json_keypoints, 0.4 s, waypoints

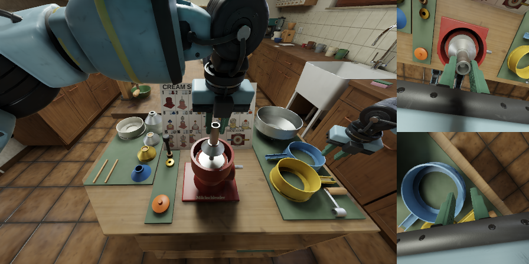R 523 -503 891, 15 -10 -98, -50 -86 1, 28. L 464 -43 1071, 13 1 -99, 1 -100 -1, 23. Base. Head 0 42. Camera 208 0 1288, 74 0 -67, 0 -100 0
{"right": {"points": [504.3, -491.1, 1008.6, 534.8, -481.8, 890.4, 510.4, -523.5, 890.8]}, "left": {"points": [448.0, -44.7, 1189.5, 464.1, -64.9, 1070.3, 463.5, -21.4, 1070.8]}, "base": [0.0, 0.0, 0.000], "head": [-0.001, 0.732]}

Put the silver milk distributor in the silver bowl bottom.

{"right": {"points": [504.2, -491.2, 1008.7, 534.7, -481.8, 890.5, 510.4, -523.6, 890.8]}, "left": {"points": [448.1, -44.6, 1145.9, 464.1, -62.6, 1026.8, 463.6, -23.6, 1027.2]}, "base": [-0.1, 0.0, 0.000]}
